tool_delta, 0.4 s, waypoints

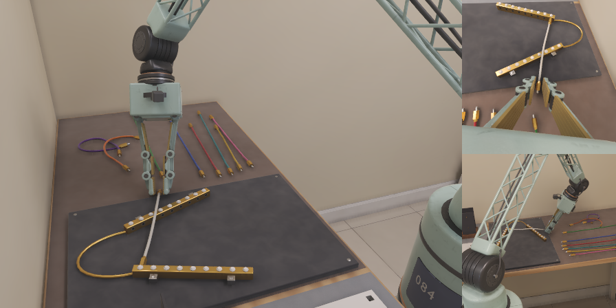R -164 511 765, 5 86 -51, -100 0 -9, 21. Base. Camera 547, 1 48 88, 100 -2 0

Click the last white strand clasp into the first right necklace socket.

R500500502500499500480 B500500500
